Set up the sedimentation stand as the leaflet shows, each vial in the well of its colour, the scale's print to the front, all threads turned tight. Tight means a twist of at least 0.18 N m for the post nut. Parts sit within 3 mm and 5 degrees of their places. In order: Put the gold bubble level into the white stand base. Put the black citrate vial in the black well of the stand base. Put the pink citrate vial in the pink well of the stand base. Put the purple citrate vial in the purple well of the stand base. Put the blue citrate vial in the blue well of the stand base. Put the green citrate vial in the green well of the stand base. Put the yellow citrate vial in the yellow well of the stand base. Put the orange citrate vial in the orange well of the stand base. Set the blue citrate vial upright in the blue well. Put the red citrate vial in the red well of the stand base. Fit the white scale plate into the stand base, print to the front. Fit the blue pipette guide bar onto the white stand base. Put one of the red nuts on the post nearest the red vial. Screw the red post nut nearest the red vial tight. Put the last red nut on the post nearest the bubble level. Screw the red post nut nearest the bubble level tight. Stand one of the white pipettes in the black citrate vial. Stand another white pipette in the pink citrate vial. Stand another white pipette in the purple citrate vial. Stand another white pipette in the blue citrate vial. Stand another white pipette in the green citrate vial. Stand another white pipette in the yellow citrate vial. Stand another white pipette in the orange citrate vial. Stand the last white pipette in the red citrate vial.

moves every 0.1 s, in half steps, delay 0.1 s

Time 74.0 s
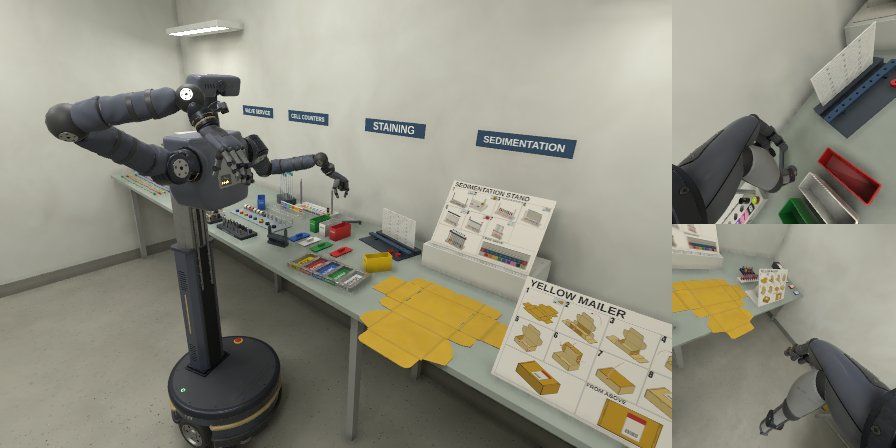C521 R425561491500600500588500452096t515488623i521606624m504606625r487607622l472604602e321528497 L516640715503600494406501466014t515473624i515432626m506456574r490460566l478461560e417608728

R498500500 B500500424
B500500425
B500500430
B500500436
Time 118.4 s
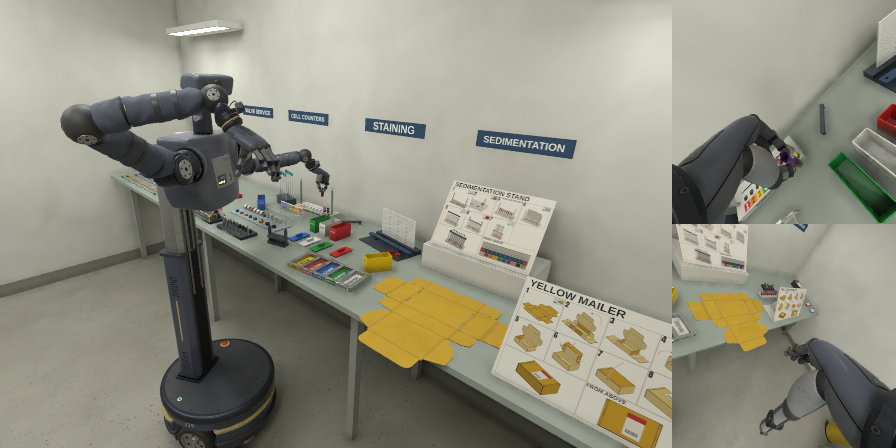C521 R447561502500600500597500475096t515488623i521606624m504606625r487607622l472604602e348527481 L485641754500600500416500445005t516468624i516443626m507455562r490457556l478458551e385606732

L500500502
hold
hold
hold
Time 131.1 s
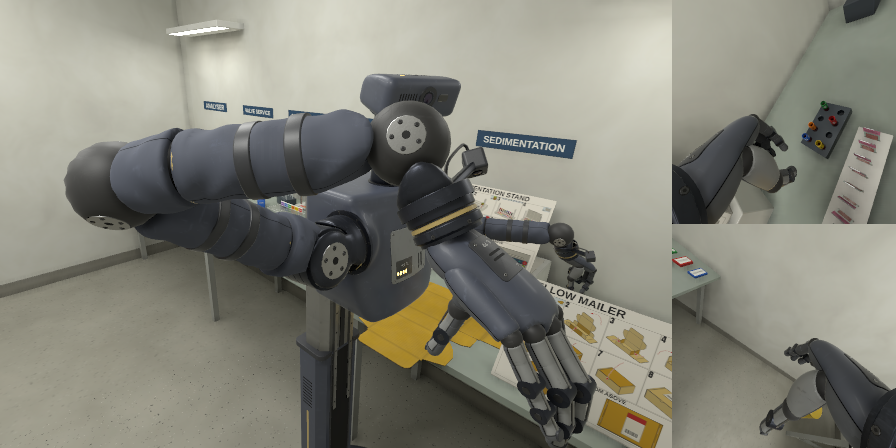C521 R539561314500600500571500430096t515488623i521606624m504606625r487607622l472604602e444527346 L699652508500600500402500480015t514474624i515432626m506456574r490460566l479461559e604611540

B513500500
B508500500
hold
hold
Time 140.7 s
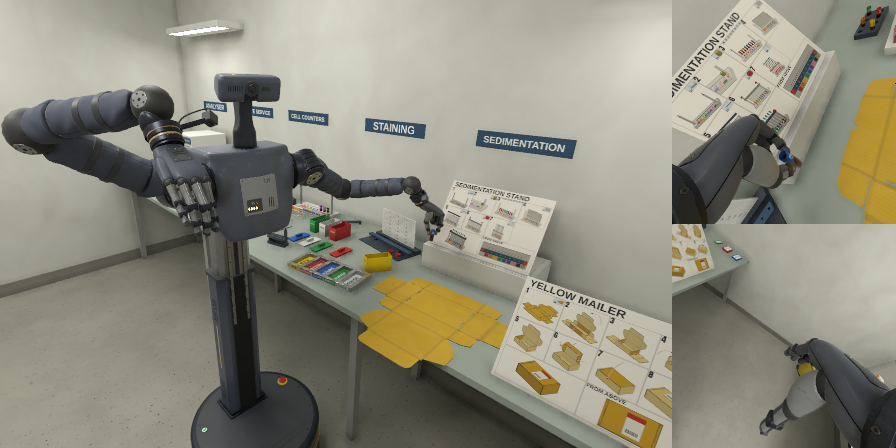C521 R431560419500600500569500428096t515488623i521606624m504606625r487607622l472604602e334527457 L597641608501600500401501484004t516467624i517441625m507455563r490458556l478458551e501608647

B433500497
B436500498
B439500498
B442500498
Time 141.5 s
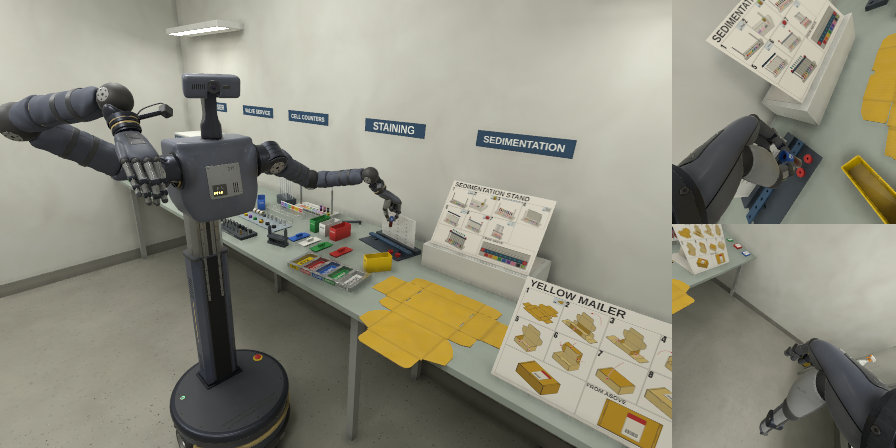C521 R393560457500600500568500427096t515488623i521606624m504606625r487607622l472604602e298527494 L562641643501600500401501485004t516467624i517441625m507455563r490458556l478458551e468608682

B462500499
B467500499
B472500499
B477500499
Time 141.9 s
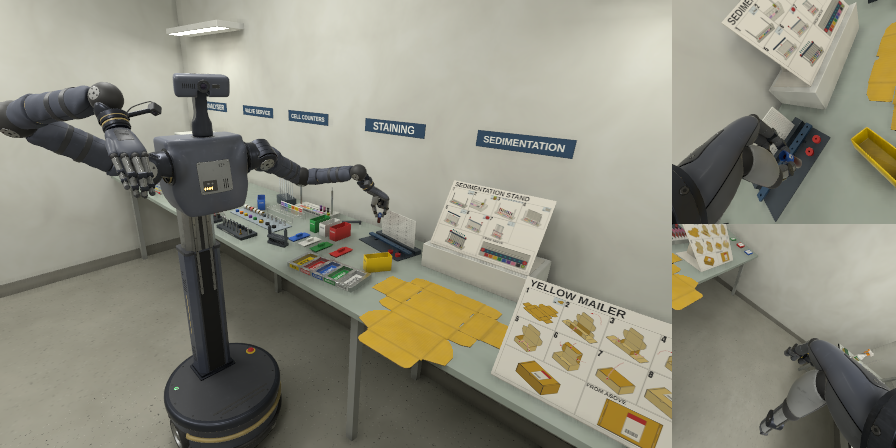C521 R382560468500600500568500427096t515488623i521606624m504606625r487607622l472604602e287527505 L551641654501600500401501486004t516467624i517441625m507455563r490458556l478458551e458608693

B482500500
B488500500
B493500500
B498500502
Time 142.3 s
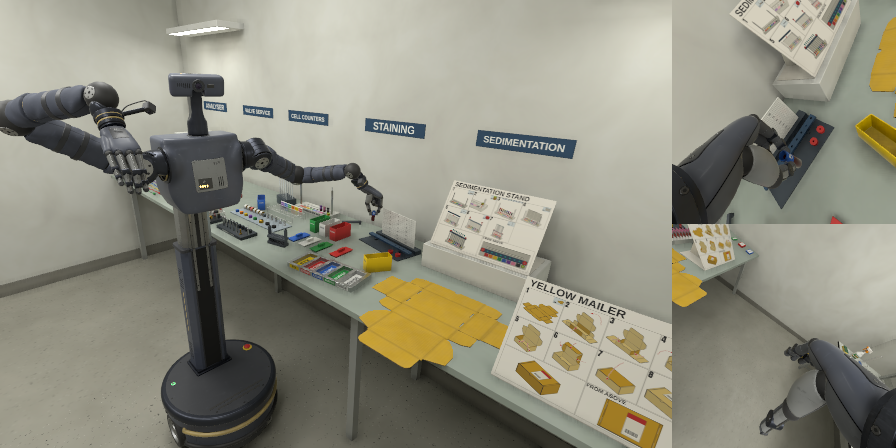C521 R377560473500600500568500426096t515488623i521606624m504606625r487607622l472604602e283527510 L547641659501600500401501486004t516467624i517441625m507455563r490458556l478458551e454608697

B500500511
B500500525
R502500500 L500500502 B500500540
R502498504 L499500506 B500500551
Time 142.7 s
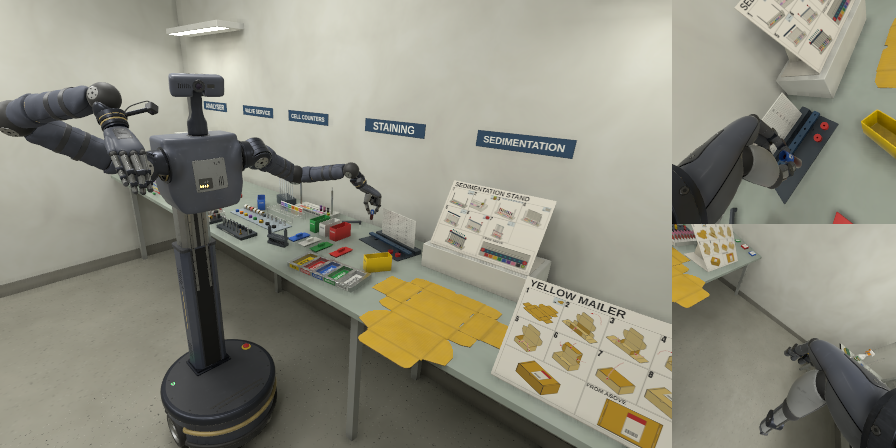C521 R383561473500600500571500430096t515488623i521606624m504606625r487607622l472604602e290527505 L544641667501600500402501481004t516467624i517441625m507455563r490458556l478458551e448608703

L499502506t503490497r500499500 B500500561
R502500502 B500500568
L500500502500498500500 B500500573
B500500575
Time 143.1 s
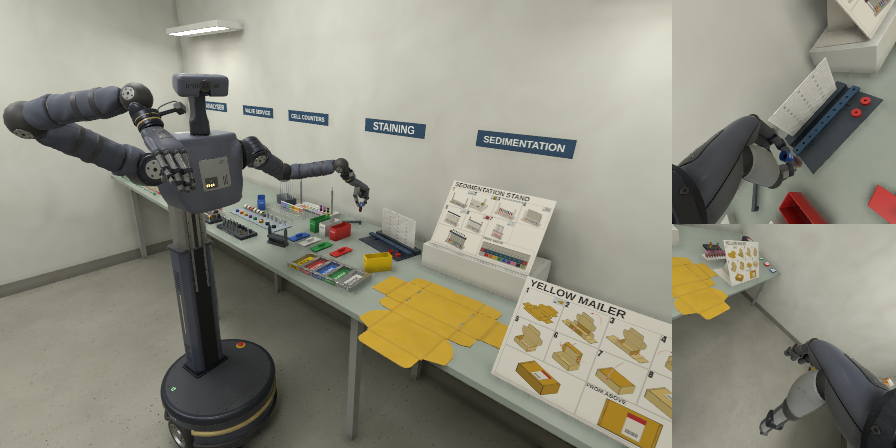C521 R408561479500600500583500444096t515488623i521606624m504606625r487607622l472604602e312527492 L530641700501600500407501463004t517467624i517441625m507455563r490457556l478458551e427608717

B500500574
Lt500490497 B500500570
B500500564
B500500555
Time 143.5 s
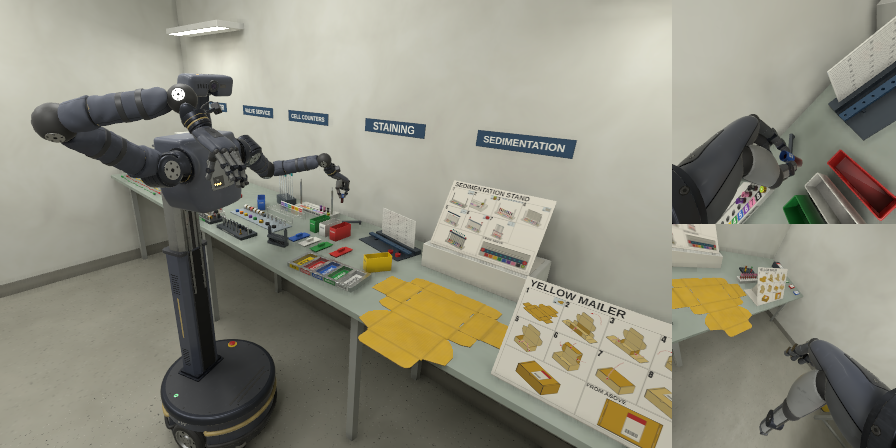C521 R435561492500600500593500463096t515488623i521606624m504606625r487607622l472604602e337527483 L506641733500600500418500443004t517467624i517441625m507455563r490457556l478458551e403608727

B500500543
L500498496 B500500530
R498500498 L502498496 B500500516
R496500496 L504500496
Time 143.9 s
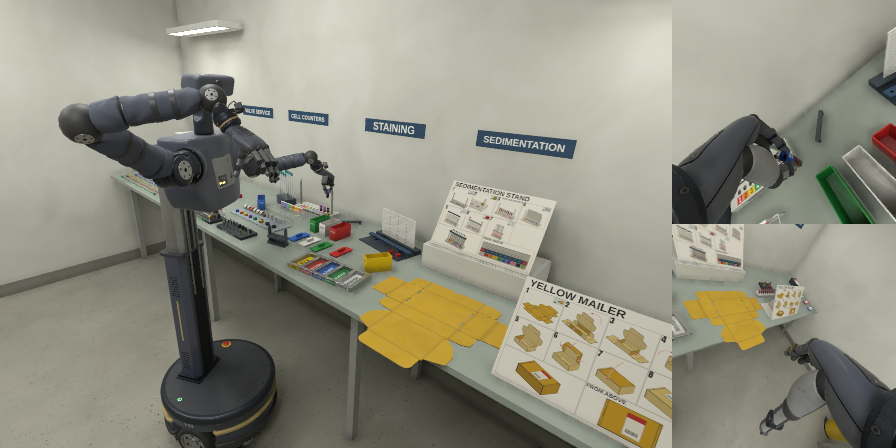C521 R448561501500600500597500475096t515488623i521606624m504606625r487607622l472604602e349527481 L490641749501600500425501434004t517467624i517441625m507455563r490457556l478458551e391608730

R498500496 Le500492504
hold
hold
hold
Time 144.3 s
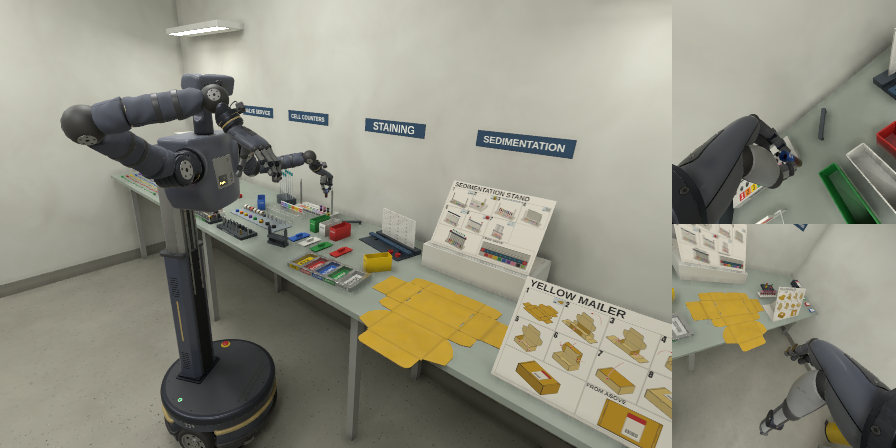C521 R448561500500600500597500475096t515488623i521606624m504606625r487607622l472604602e349527480 L490641748501600500425501434004t517467624i517441625m507455563r490457556l478458551e391607731

hold
L495500512
L488502529500498500500
L478510550500492500500t499490497
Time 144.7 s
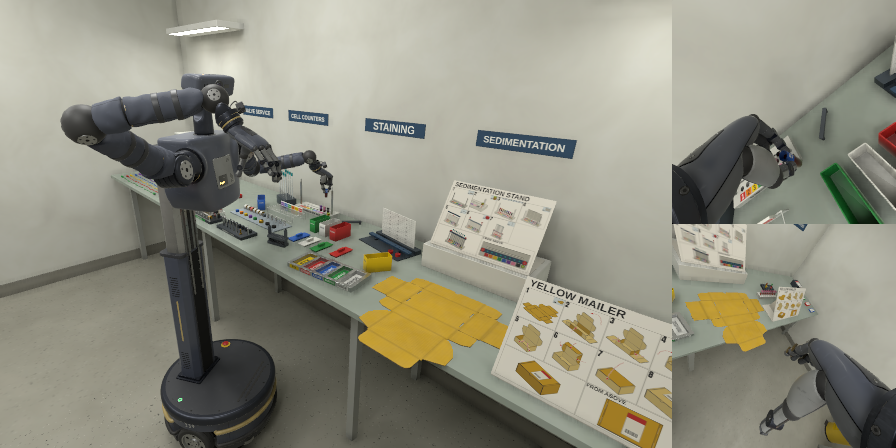C521 R448561500500600500597500475096t515488623i521606624m504606625r487607622l472604602e349527480 L489642751500600500425500434004t517467624i517441625m507455563r490457556l478458551e391608731

L470516569500484500500
L461524582500478500500
L459528586500476500500
L459534586500474500500e490504497
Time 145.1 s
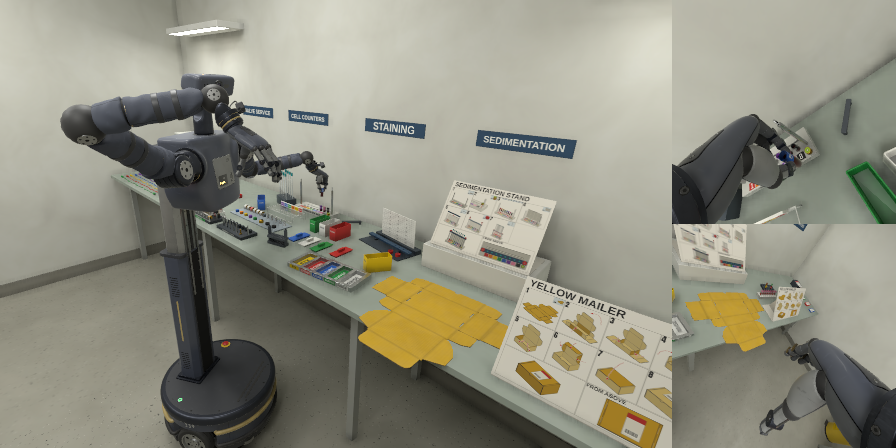C521 R448561500500600500597500475096t515488623i521606624m504606625r487607622l472604602e349527480 L481646768500600500436500424004t515467624i517441625m507455563r490457556l478458551e388610729

L463536583502472500500e498502498
L469542583502474500500e508504499
L475548582500474500500e518502500
L485556580500476500500
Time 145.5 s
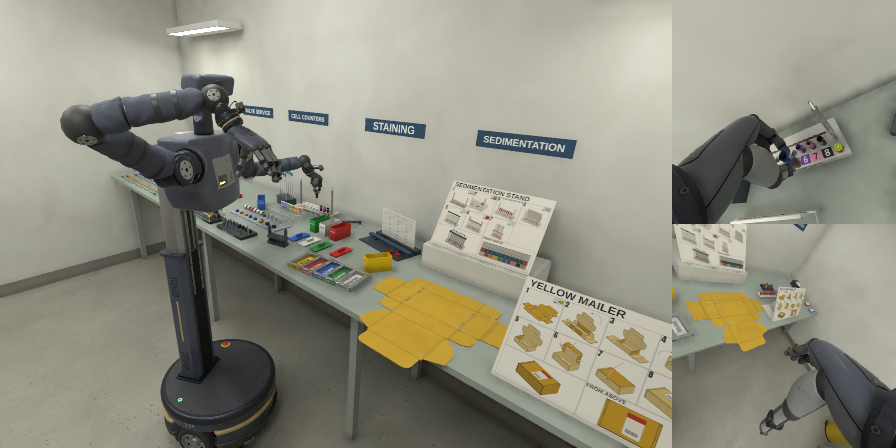C521 R448561500500600500597500475096t515488623i521606624m504606625r487607622l472604602e349528480 L474655786500600500452500412004t515467624i517441625m507455563r490457556l478458551e389610729

L498562574502480500500
L511564561
L520560546
L518548527
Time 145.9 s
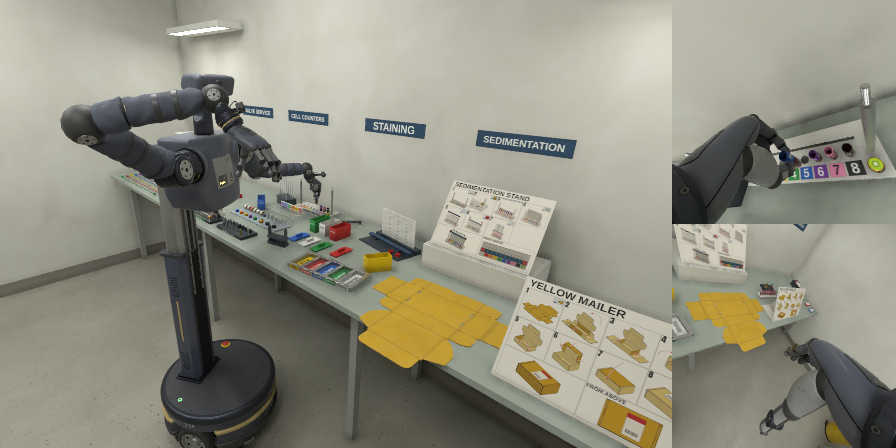C521 R448561500500600500597500475096t515488623i521606624m504606625r487607622l472604602e349528480 L475669799500600500460500408004t515467624i517441625m507455563r490457556l478458551e401611729

L511536511
L504520502
L500508500
L500502500
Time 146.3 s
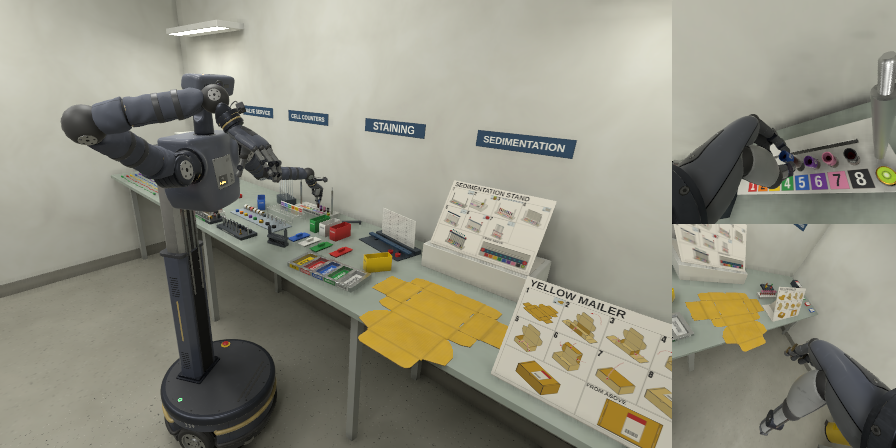C521 R448561500500600500597500475096t515488623i521606624m504606625r487607622l472604602e349527480 L476674801500600500460500408004t515467624i517441625m507455563r490457556l478458551e404612728

Lt502490497
hold
hold
hold
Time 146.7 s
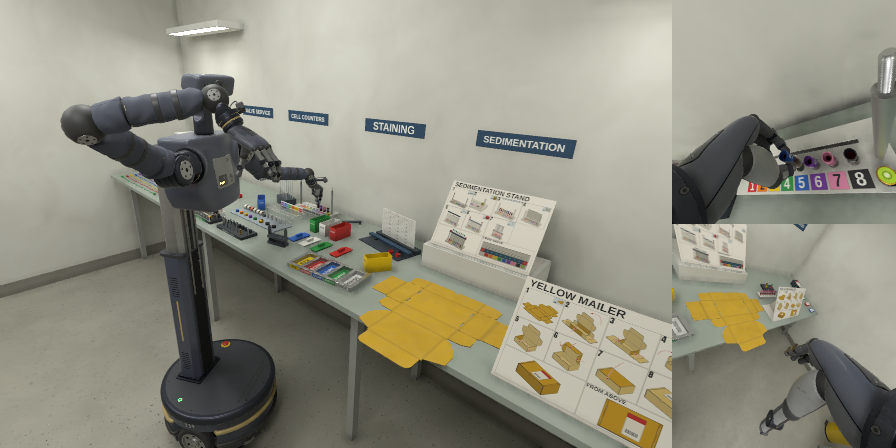C521 R448561500500600500597500475096t515488623i521606624m504606625r487607622l472604602e349527480 L477674801500600500460501408004t516467624i517441625m507455563r490457556l478458551e405612728

L496504500502498496500
L492508503503498490500
L490514505503500490500
L492520505501500492500
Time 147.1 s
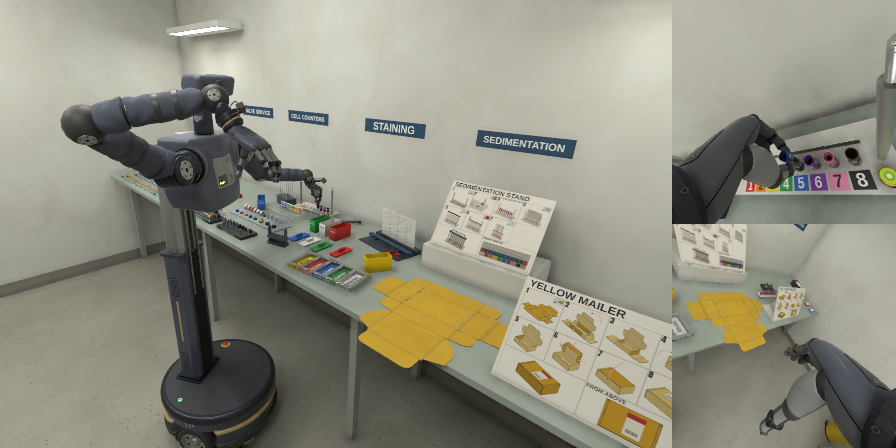C521 R448561500500600500597500475096t515488623i521606624m504606625r487607622l472604602e349527480 L475676802505600502460504408004t516467624i517441625m507455563r490457556l478458551e402614727

L496524502501500494500
L500524500
L496524500
L498520500
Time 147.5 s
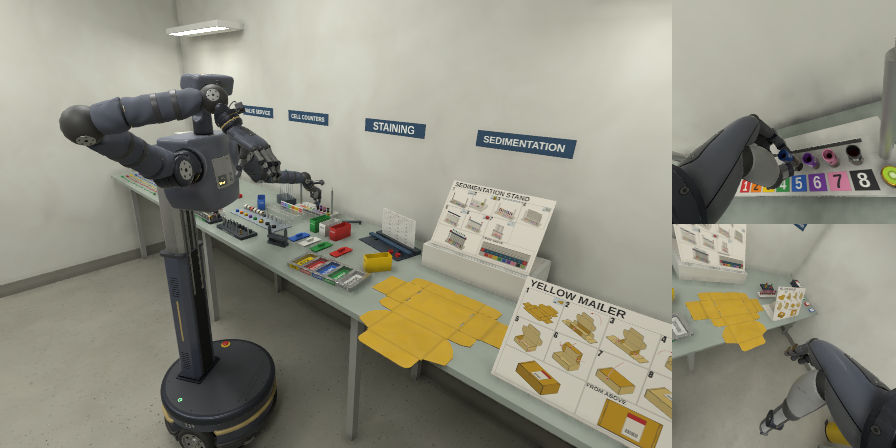C521 R447561500500600500597500475096t515488623i521606624m504606625r487607622l472604602e349527480 L475679802509600503460506408004t516467624i517441625m507455563r490457556l478458551e402615726

hold
hold
L500500502500500500500
hold
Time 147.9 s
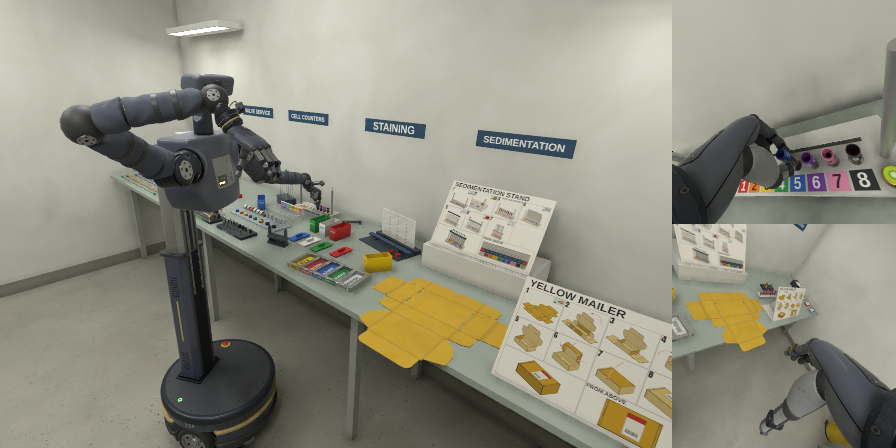C521 R448561500500600500597500475096t515488623i521606624m504606625r487607622l472604602e349527480 L475679802509600503460507408004t516467624i517441625m507455563r490457556l478458551e402615726

hold
hold
hold
L500500500
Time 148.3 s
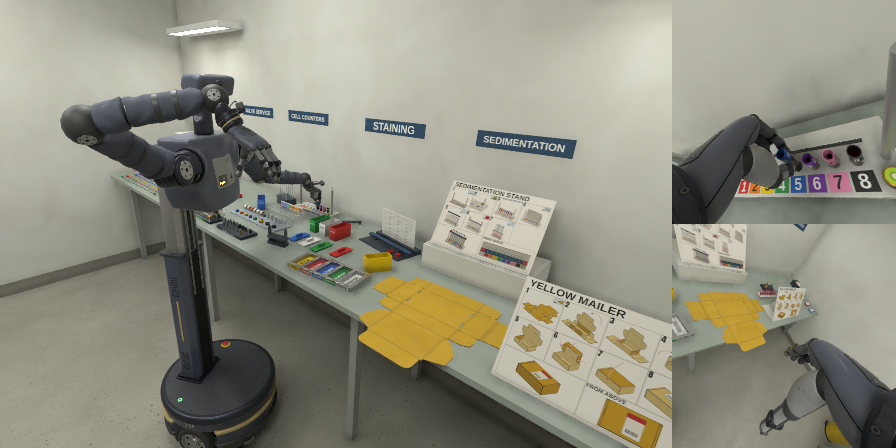C521 R448561500500600500597500475096t515488623i521606624m504606625r487607622l472604602e349527480 L476679802509600503460507408004t516467624i517441625m507455563r490457556l478458551e402615726

hold
hold
hold
hold
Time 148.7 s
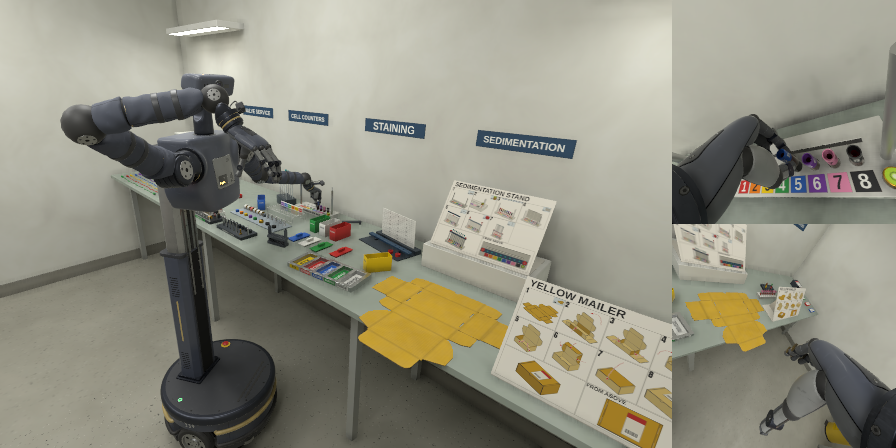C521 R448561500500600500597500475096t515488623i521606624m504606625r487607622l472604602e349527480 L476679802509600503460506408004t516467624i517441625m507455563r490457556l478458551e402615726

L500502500t500494499i500505499
L498508498t500499500i500501500
L496510498498500502500t500501500i500499500
L496510498t500503500i500498500
Lt500504500i500497500
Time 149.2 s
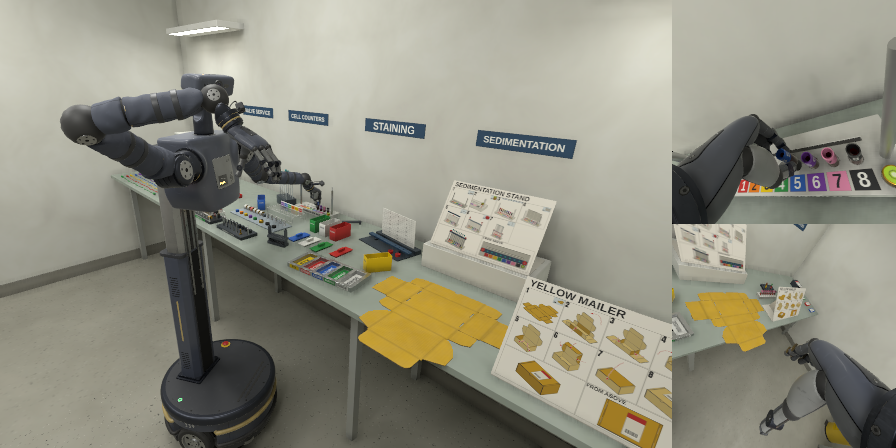C521 R448561500500600500597500475096t515488623i521606624m504606625r487607622l472604602e349527480 L475680802508600503460506408006t516468624i516439625m507455563r490457556l478458551e403615726

Lt500504500i500497500
Li500496500m500501503r500501502l500501502
Lt499502500i499497500m500501506r500503504l501502503
Li499497500m500500506r500502506l501502506
